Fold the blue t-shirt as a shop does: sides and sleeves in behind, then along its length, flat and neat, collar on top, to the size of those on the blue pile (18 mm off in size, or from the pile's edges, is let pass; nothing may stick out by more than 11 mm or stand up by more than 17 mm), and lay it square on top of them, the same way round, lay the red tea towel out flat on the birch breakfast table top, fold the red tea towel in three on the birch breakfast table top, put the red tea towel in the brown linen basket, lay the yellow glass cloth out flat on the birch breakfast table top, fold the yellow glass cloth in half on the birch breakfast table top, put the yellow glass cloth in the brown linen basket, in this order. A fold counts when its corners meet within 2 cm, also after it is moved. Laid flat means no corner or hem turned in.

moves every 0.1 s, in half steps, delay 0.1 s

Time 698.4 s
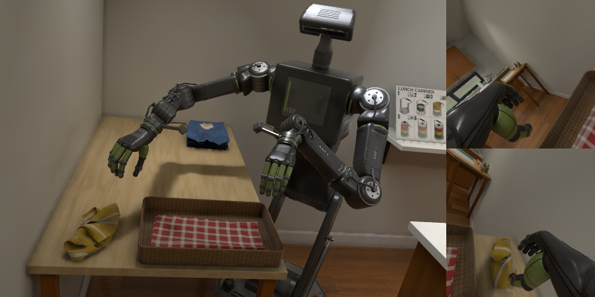C523 R451642515483595474448469420052t515513624i521580625m504580625r488581622l472583609e477611623 L549631490486591462532540586042t515482624i521425626m504425625r487424622l472423609e629637517

L496534525512488496500t500490500i500513500m500512500r500513499l500512500
L494538525514488496500t500490500i500512500m500512500r500513500l500512500
L494542525514488496500t500490500i500506500m500510500r500506500l500508500
L495542523514488496500t500496500i500505500r500504500l500505500
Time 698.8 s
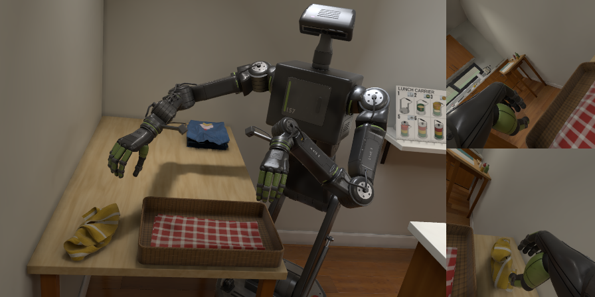C523 R451642515483595474448469420052t515513624i521580625m504580625r488581622l472583609e477611623 L548639495491595469526532591014t515469625i521441626m504440625r487440622l472438609e625639520

L497544521514488496500t500496500i500502500
L497544519514488498500t500497499i500504499m500501500
L496544517514490498500t501491497i500506498m500503499r500501500
L498546514514490498500t500499500i500500499m500501500
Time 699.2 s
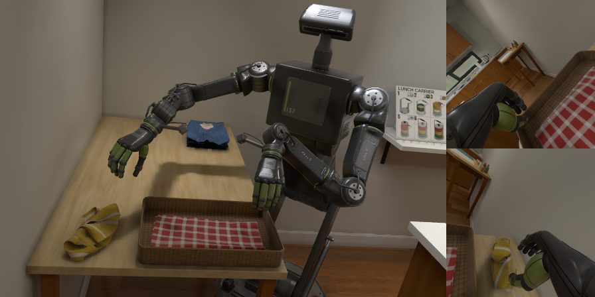C523 R451642515483595474448469420052t515513624i521580625m504580625r488581622l472583609e477611623 L546647499495597477519523595006t515464624i521444626m504443625r487442622l472441609e621643526

L498548514514488498500i500498501m500499500e492510517
L498548512514488498500i500497501
L499546510514488498500m500499500
L499544510514488500500
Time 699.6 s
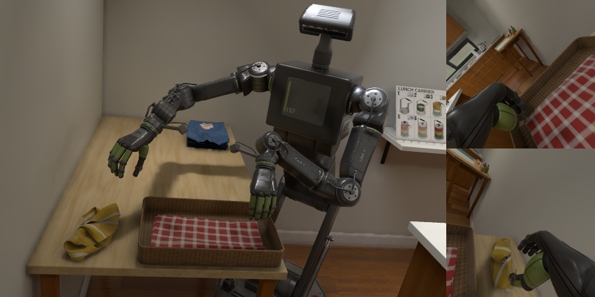C523 R451642515483595474448469420052t515513624i521580625m504580625r488581622l472583609e477611623 L545659503499599489510511599005t515463624i521443626m504443625r487443622l472441609e619645530

L499546510514490500500
L501548506512492500500
L500550502510494501500
L502544498508496501500
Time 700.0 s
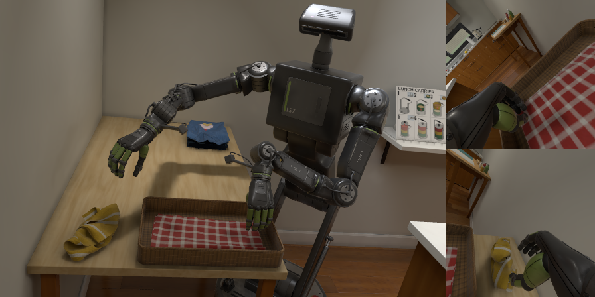C523 R451642515483595474448469420052t515513624i521580625m504580625r488581622l472583609e477611623 L545670505500600499503501600005t515463624i521444625m504443625r487443622l472441609e618648535

L503536495506498501500
L503526495504500499500
L503516495502500500500
L504508497
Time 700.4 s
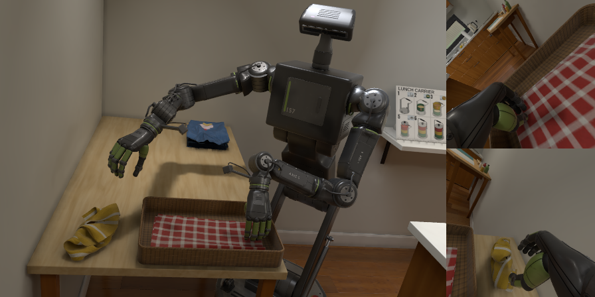C523 R451642515483595474448469420052t515513624i521580625m504580625r488581622l472583609e477611623 L545678504500600503502497600005t515463624i521444625m504443625r487443622l472441609e619649537

hold
hold
hold
L503498495
L503498490
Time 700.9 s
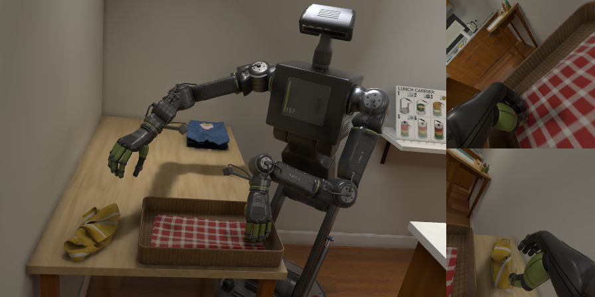C523 R451642515483595474448469420052t515513624i521580625m504580625r488581622l472583609e477611623 L545678504500600503502497600005t515463624i521444625m504443625r487443622l472441609e620649537

L504498483
L505498481
L507498479
L505498479
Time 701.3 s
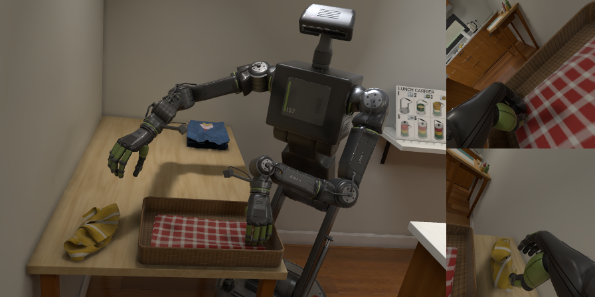C523 R451642515483595474448469420052t515513624i521580625m504580625r488581622l472583609e477611623 L546679500500600503502497600005t515463624i521444625m504443625r487443622l472441609e620649536

L503498481e502490484
L504498483e502492486
L504498487
L505498491
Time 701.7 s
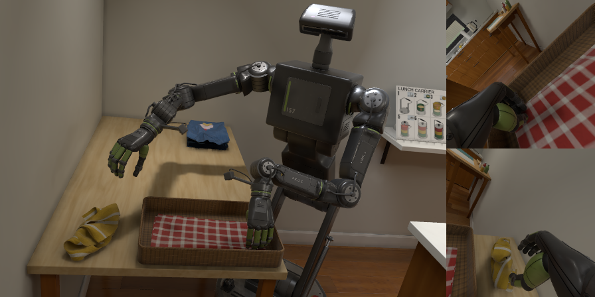C523 R451642514483595474448469420052t515513624i521580625m504580625r488581622l472583609e477611623 L546679496500600503502497600005t515463624i521444625m504443625r487443622l472441609e621647533

hold
hold
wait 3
L502502500
L502504500
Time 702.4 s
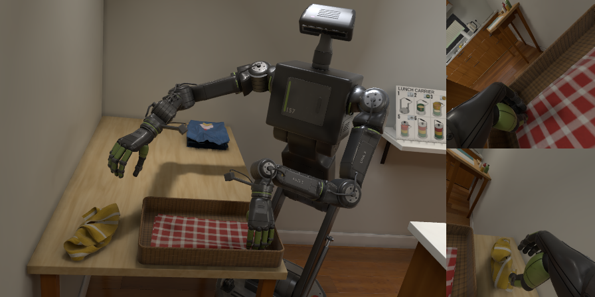C523 R451642515483595474448469420052t515513624i521580625m504580625r488581622l472583609e477611623 L546679495500600503502497600005t515463624i521444625m504443625r487443622l472441609e621647533

L502506500
L502506500
L502506500
L504504499
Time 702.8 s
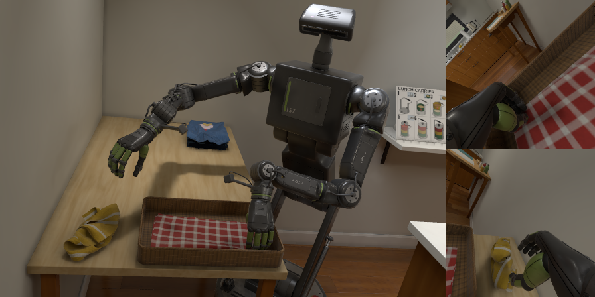C523 R451642515483595474448469420052t515513624i521580625m504580625r488581622l472583609e477611623 L546680495500600503502497600005t515463624i521444625m504443625r487443622l472441609e621648533

hold
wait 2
L502500502
L502504502
L502504502
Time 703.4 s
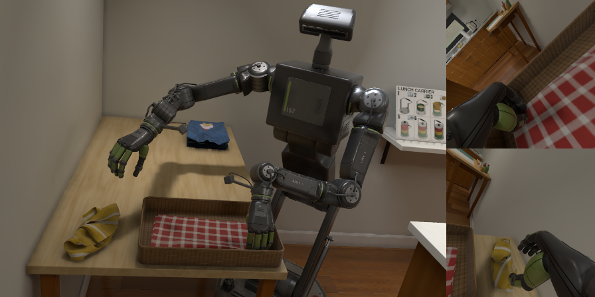C523 R451642515483595474448469420052t515513624i521580625m504580625r488581622l472583609e477611623 L546681495500600503502497600005t515463624i521444625m504443625r487443622l472441609e621648533

L502502500
hold
L502502502
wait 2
L502486502
L498472502
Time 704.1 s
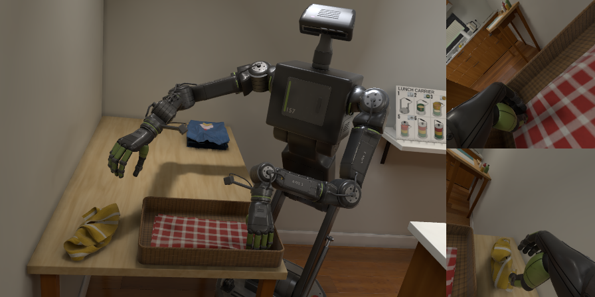C523 R451642515483595474448469420052t515513624i521580625m504580625r488581622l472583609e477611623 L546682494500600503501497600005t515463624i521444625m504444625r487443622l472441609e621648533

L486460504
L473456510500502500500
L458468514
L444484518500504500500e450476501
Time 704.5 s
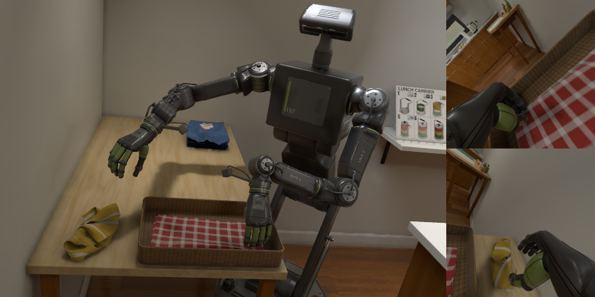C523 R451642514483595474448469420052t515513624i521580625m504580625r488581622l472583609e477611623 L544676495500600503502497600005t515463624i521444625m504444625r487443622l472441609e617646532

L438494519e450468491
L438496517500504502500e451460483
L438498515e451456481
L439500513e447452486
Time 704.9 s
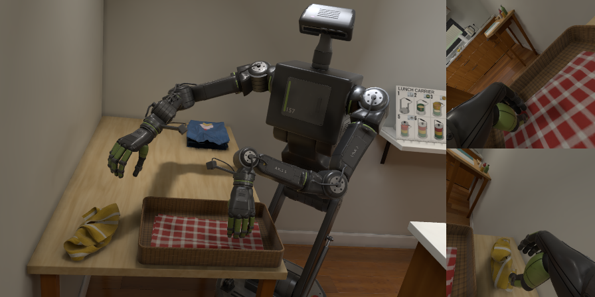C523 R451642515483595474448469420052t515513624i521580625m504580625r488581622l472583609e477611623 L530673499501600503505497600005t515463624i521444625m504444625r487443622l472441609e607639531

L451510509e455460495
L464520505e465470499
L478522503e476480502
L488516502e484486502
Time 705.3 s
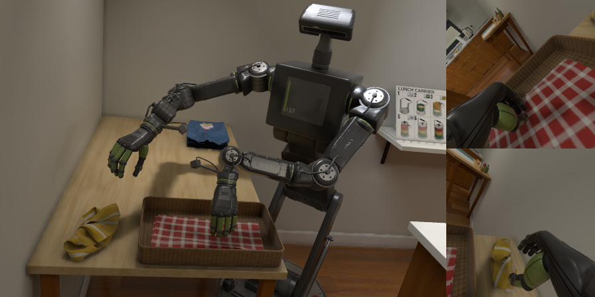C523 R451642514483595474448469420052t515513624i521580625m504580625r488581622l472583609e477611623 L519675501501600503505497600005t515463624i521444625m504444625r487443622l472441609e597631529

L494506501e490490501
hold
L502498502
hold
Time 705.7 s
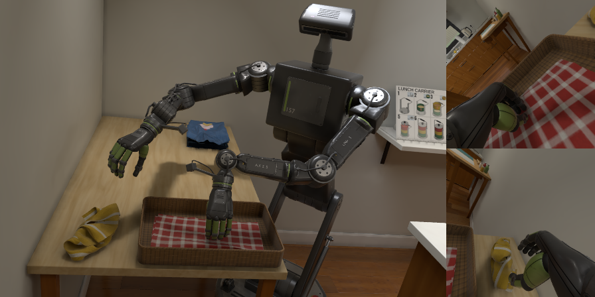C523 R451642515483595474448469420052t515513624i521580625m504580625r488581622l472583609e477610623 L516678502500600503505497600005t515463624i521444625m504444625r487443622l472441609e595629529

hold
L503500495
L505502491e499492492
L506502487e498486486
L506502483e498486486
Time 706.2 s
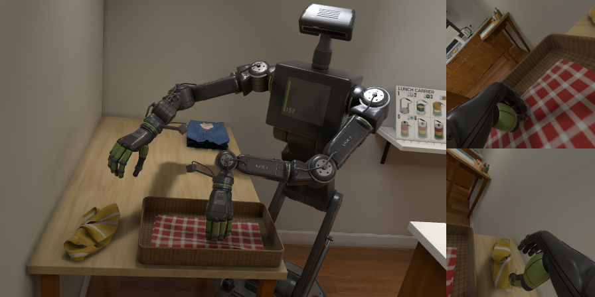C523 R451642515483595474448469420052t515513624i521580625m504580625r488581622l472583609e477611623 L516679501500600503505496600005t515463624i521444625m504444625r487443622l472441609e596629529

L505500481e498486488
L505498481e498486488
L503496479e497486490
L505498481e497486490
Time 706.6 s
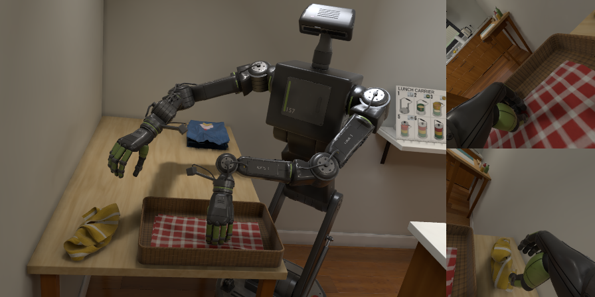C523 R451642514483595474448469420052t515513624i521580625m504580625r488581622l472583609e477610623 L517679497500600503505497600005t515463624i521444625m504444625r487443622l472441609e596626526

L506496483e497486490
L504496485e497486490
L503498490e495488493
L503498493e495488495
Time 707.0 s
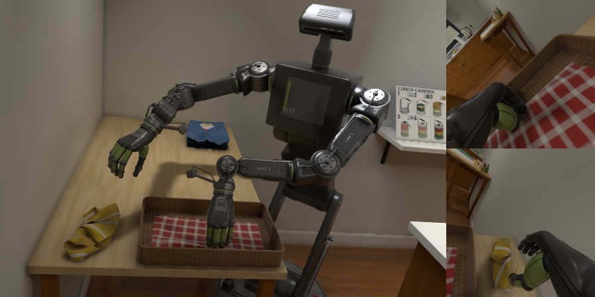C523 R451642515483595474448469420052t515513624i521580625m504580625r488581622l472583609e477611623 L517679493500600504505496600005t515463624i521444625m504444625r487443622l472441609e596624523

L504496497
hold
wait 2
L502500500
L502504498e494494501
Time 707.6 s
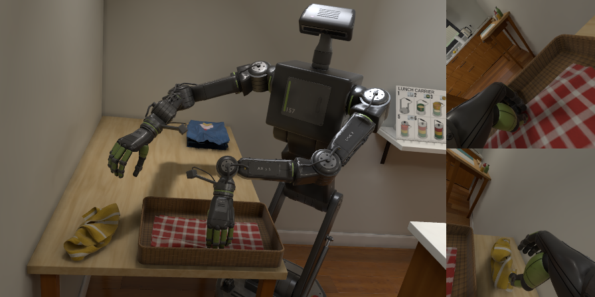C523 R451642515483595474448469420052t515513624i521580625m504580625r488581622l472583609e477610623 L517679492500600503505497600005t515463624i521444625m504444625r487443622l472441609e596622522

L504508497e493490497
L504508497e495490497
L504506497e496492499
Le496494499
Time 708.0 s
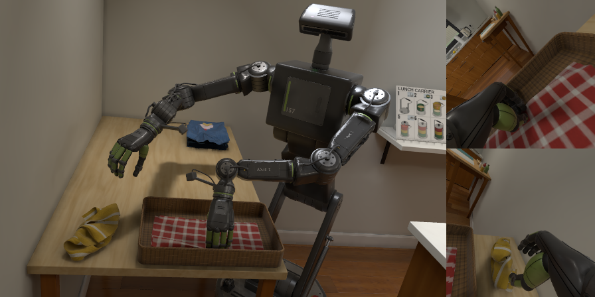C523 R451642515483595474448469420052t515513624i521580625m504580625r488581622l472583609e477611623 L517681491500600503505497600005t515463624i521444625m504444625r487443622l472441609e596621521

L504500499
hold
hold
R506498499502498500500t500512500i500488500m500488500r500488500l500489500 L504488501
R510500497502494500500 L504476501500502500500m500499501e500484488
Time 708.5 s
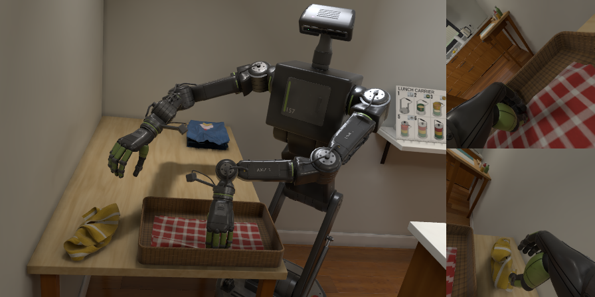C523 R451642515483595474448469420052t515513624i521580625m504580625r488581622l472583609e477611623 L517682491500600503505497600004t515463624i521445625m504444625r487443622l472441609e596620521

R518504495502492500500t500512500i500488500m500488500r500488500l500490500 L505458503498504500500e505472477
R525508494504488497500t500511500i500488500m500488500r500488500l500489500 L509444505496504501500e510472474
R537512489506482497500t500510500i500488500m500488500r500488500l500488500 L517432508492506501500
R544514485508478497500t500510500i500492500m500493500r500492500l500489500 L526428510490508501500
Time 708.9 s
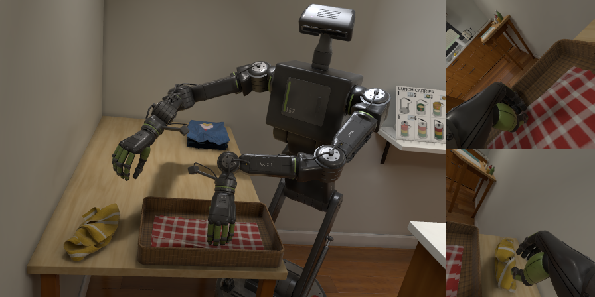C523 R454643513486596475452471417025t515527625i521566625m504566625r488567622l472570610e477610623 L518674492500600502507498600005t515463624i521444625m504443626r487443622l472441609e598616516

R552516482510476497500t500504500i500494500m500495500r500494500 L539434515488510502500
R556518482509474495500t500502500i500499500m500499500 L551442519486512502500m500501499
R560520481511474494500t500506497i499495498m500497499 L561450519486512502500
R560520481512476496500t500501500i500499500m500499500 L565452519486512502500e556486466
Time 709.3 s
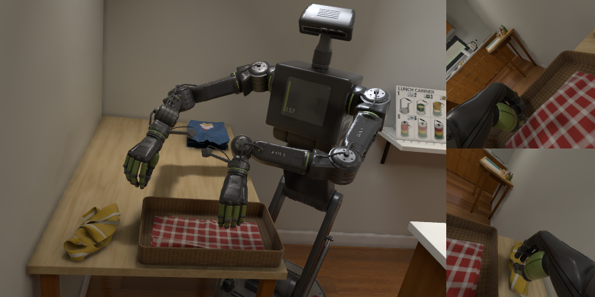C523 R464647510493598480467478408008t515535625i521557626m504558625r488557622l472560610e478611619 L525660494498600493515507599005t515463624i521444625m504443626r487443622l472441609e607614509

R562522481512476498500t500507498i500496499m500498499 L563456517484514502500
R562524483514476498500t501511496i500494498m500497499 L561456515484514502500
R564530484514476498500t502516494i499491497m500496498e513500462 L557456514486514502500
R568536484512476498500t500496502i500503501m500501501 L550456511488514502500
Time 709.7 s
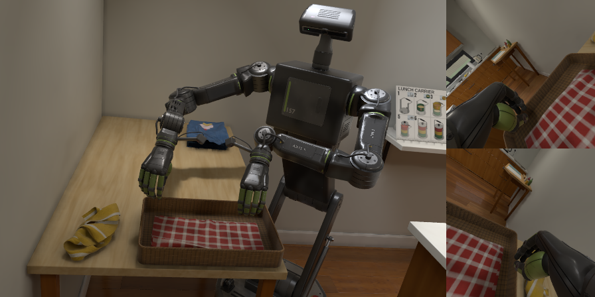C523 R475652506497599487482486403001t515539623i521554625m504556625r488557622l472559610e480612612 L537652497495598483523518596005t515463624i521444625m504444625r487443622l472441609e619611502

R568538484512478498500 L546458507488516504500
R567544486512480498500 L541462506490516503500
R555550488512482500500 L533470505492512501500
R543556488510482501500 L523478505494508501500
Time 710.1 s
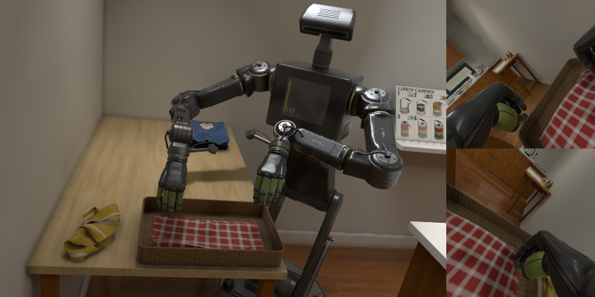C523 R491662503500600497501497400003t515539624i521556625m504556625r488557622l472559610e484614604 L548642499490596474534528590005t515463624i521444625m504444625r487443622l472441609e630607498

R527554492506486501500 L510488503
R514546496504492499500 L504494501500502500500
R504534497502496500500
R504522499
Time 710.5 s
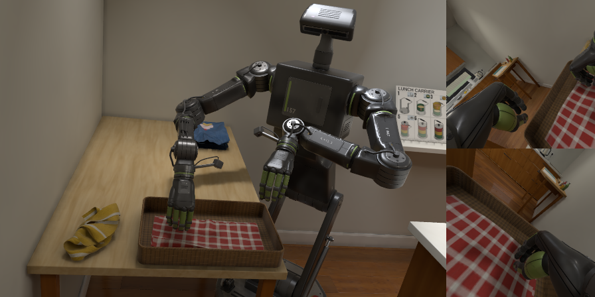C523 R497674501500600503511503401004t515538625i521556625m504556625r488557622l472559610e488618599 L551639499488595472537530588005t515463624i521444625m504444625r487443622l472441609e634606497

R502510502 L500498502
hold
hold
hold
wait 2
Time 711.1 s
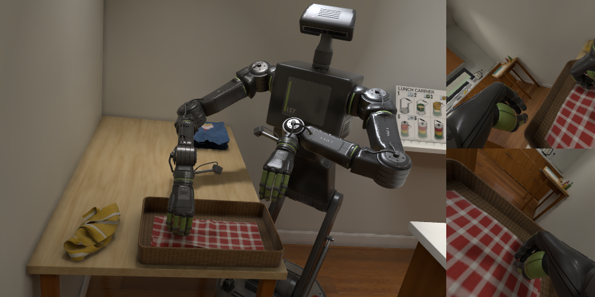C523 R497677500500600504512504401004t515538625i521556625m504556625r488557622l472559610e490619598 L551639499488595472537530588005t515463624i521444625m504444625r487443622l472441609e634606497

R500496502
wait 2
R500498502
hold
R500498500
R499500496
R501502490
R500502486
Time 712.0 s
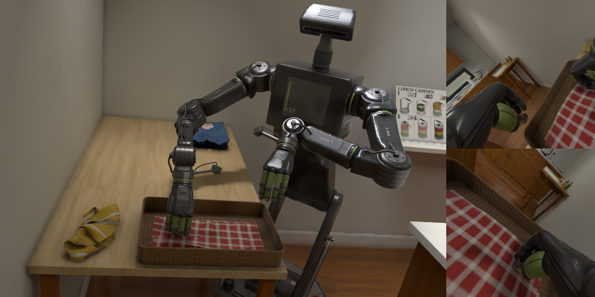C523 R497677500500600504512504401004t515538625i521556625m504556625r488557622l472559610e490619597 L551639499488595472537530588005t515463624i521444625m504444625r487443622l472441609e634606497

R500502484
R500500484
R501498482
R501496482
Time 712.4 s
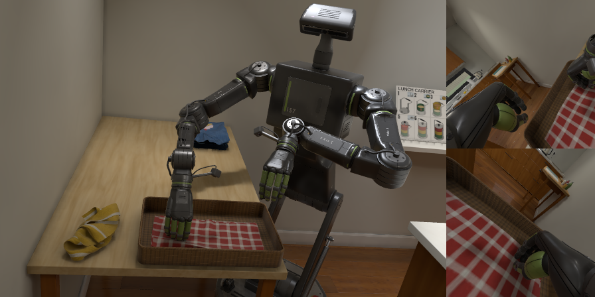C523 R497678496500600504512504401004t515538625i521556625m504556625r488557622l472559610e492619594 L551639499488595472537530588005t515463624i521444625m504444625r487443622l472441609e634606497

R503496481
R502498484
R504498485
R502498486
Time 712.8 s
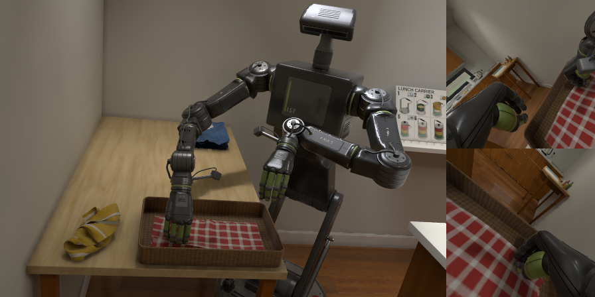C523 R497678492500600504512504401004t515538625i521556625m504556625r488557622l472559610e495618589 L551639499488595472537530588005t515463624i521444625m504444625r487443622l472441609e634606497

R502496488
R501496494
R504496497
hold
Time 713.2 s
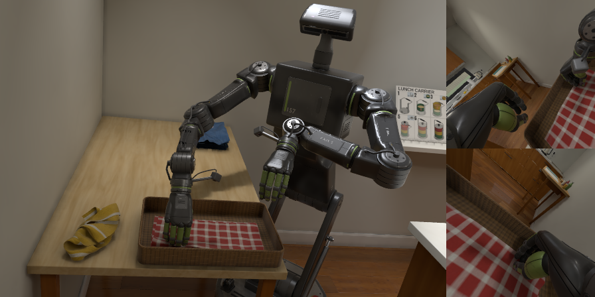C523 R497678489500600504512504401004t515538625i521556625m504556625r488557622l472559610e497618586 L551639499488595472537530588005t515463624i521444625m504444625r487443622l472441609e634606497

hold
R500498502
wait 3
R502500502
R502504500
R502506498
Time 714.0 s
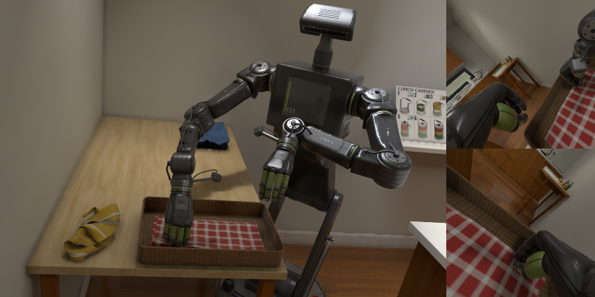C523 R497678489500600503512503401004t515538625i521556625m504556625r488557622l472559610e497618586 L551639499488595472537530588005t515463624i521444625m504444625r487443622l472441609e634606497

R502506498
R502506500
R502504502
hold
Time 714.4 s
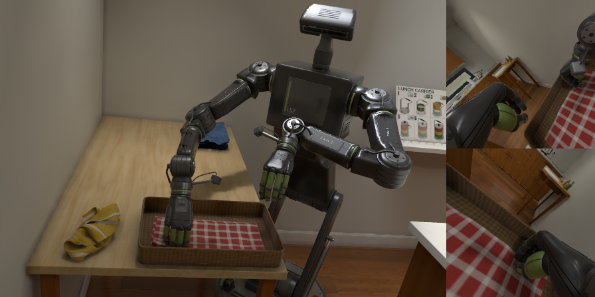C523 R497680488500600503512504401004t515538625i521556625m504556625r488557622l472559610e499618585 L551639499488595472537530588005t515463624i521444625m504444625r487443622l472441609e634606497

hold
hold
R500486502i500501500
R501468504
R495452509
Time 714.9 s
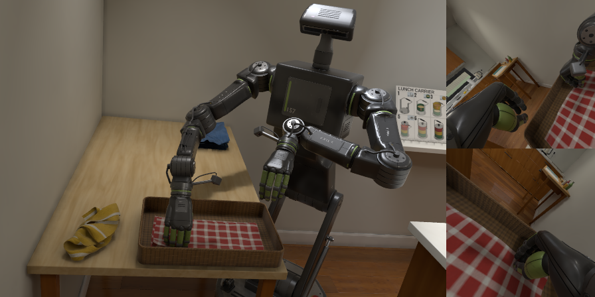C523 R497679488500600504512504401004t515538625i521556625m504556625r488557622l472559610e499618585 L551639499488595472537530588005t515463624i521444625m504444625r487443622l472441609e634606497

R488450516e472476516
R474464530
R462482542
R455494549
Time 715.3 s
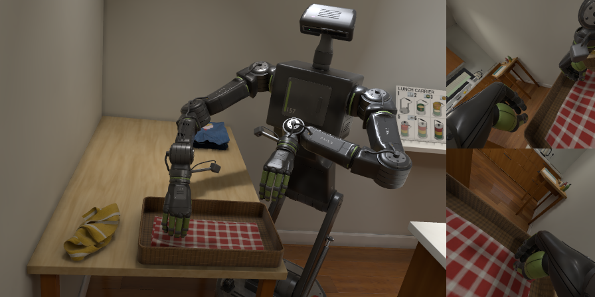C523 R494671491499600503512503401004t515538625i521557625m504556625r488557622l472559610e493614589 L551639499488595472537530588005t515463624i521444625m504444625r487443622l472441609e634606497

R454498545
R464512532
R478528517
R489530508
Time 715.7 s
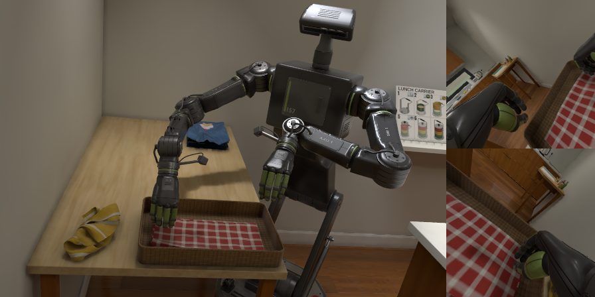C523 R485671500500600503512503401004t515538625i521557625m504556625r488557622l472559610e488615597 L551639499488595472537530588005t515463624i521444625m504444625r487443622l472441609e634606497

R496520503
R500510500
hold
hold
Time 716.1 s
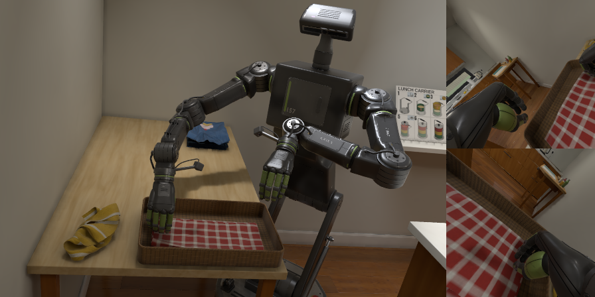C523 R483677501500600503512504401004t515538625i521557625m504556625r488557622l472559610e489617597 L551639499488595472537530588005t515463624i521444625m504444625r487443622l472441609e634606497

hold
R502498498
R503498492
R504500485
R503500481
